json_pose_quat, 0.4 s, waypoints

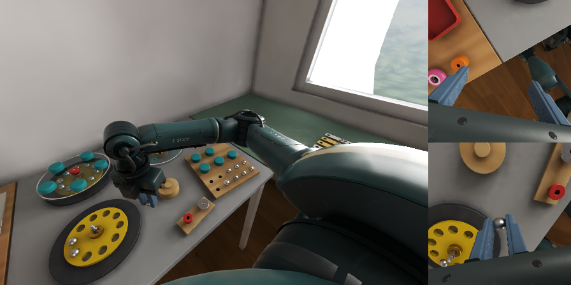R 401 -83 93, 0 0 -100, -81 -59 0, 18. L 300 239 185, 0 0 -100, -69 -72 1, 88. Base. Head -41 38. Camera 95 -56 489, 60 -52 -61, -65 -76 0
{"right": {"position": [0.401, -0.083, 0.093], "rotation": [0.002, -0.893, 0.451, -0.001], "gripper": 0.018}, "left": {"position": [0.300, 0.239, 0.185], "rotation": [0.002, 0.928, -0.372, -0.001], "gripper": 0.088}, "base": [0.000, 0.000, 0.000], "head": [-0.709, 0.658]}

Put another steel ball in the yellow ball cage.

{"right": {"position": [0.411, 0.072, 0.087], "rotation": [0.005, -0.892, 0.451, -0.001], "gripper": 0.013}, "left": {"position": [0.300, 0.240, 0.185]}}
